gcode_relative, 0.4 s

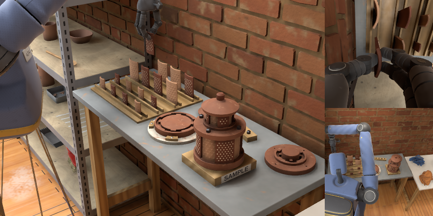R 641 342 216, -6 -2 -100, -91 -41 6, 0, tips 0 -12 177, 15 11 178, -15 11 178. Base. Camera 332 -1576 826, 16 88 -45, 98 -20 -3

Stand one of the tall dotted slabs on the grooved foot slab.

G91 G1 X-2.0 Y-88.3 Z29.6 A0.6 B0.3 C6.5 S0.0
